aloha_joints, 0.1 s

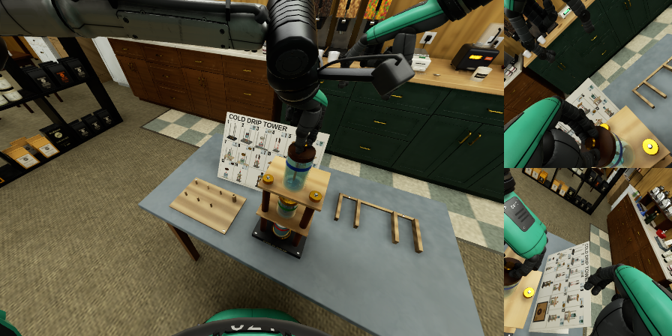R joints 85 60 -50 100 97 -87 -5, 479 -228 1240, 0 0 -100, 70 71 0, 70, tips 15 4 124, 24 89 125, 6 89 125, -10 40 66, -21 39 60. L joints 118 19 -97 109 83 -65 63, 400 -105 1155, -3 1 -100, -84 54 3, 11, tips 14 -32 124, 24 -58 125, 6 -57 125, -10 -42 58, -22 -41 53. Torso joints 330. Base. Head 0 43. Camera 103 0 1388, 70 0 -72, 0 -100 0
[2.065, 0.329, -1.687, 1.898, 1.440, -1.138, 1.106, 0.11, 0.014, -0.032, 0.124, 0.024, -0.058, 0.125, 0.006, -0.057, 0.125, -0.010, -0.042, 0.058, -0.022, -0.041, 0.053, 1.491, 1.056, -0.870, 1.754, 1.685, -1.517, -0.086, 0.72, 0.015, 0.004, 0.124, 0.024, 0.089, 0.125, 0.006, 0.089, 0.125, -0.010, 0.040, 0.066, -0.021, 0.039, 0.060, 0.330, 0.000, 0.000, 0.000, 0.002, 0.752]

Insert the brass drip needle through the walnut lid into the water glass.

[2.065, 0.329, -1.687, 1.897, 1.441, -1.139, 1.105, 0.00, 0.014, -0.034, 0.124, 0.024, -0.056, 0.125, 0.006, -0.055, 0.125, -0.010, -0.042, 0.058, -0.021, -0.041, 0.053, 1.491, 1.056, -0.870, 1.753, 1.685, -1.516, -0.086, 0.73, 0.015, 0.004, 0.124, 0.024, 0.089, 0.125, 0.006, 0.089, 0.125, -0.010, 0.040, 0.066, -0.021, 0.039, 0.059, 0.330, 0.000, 0.000, 0.000, -0.001, 0.750]
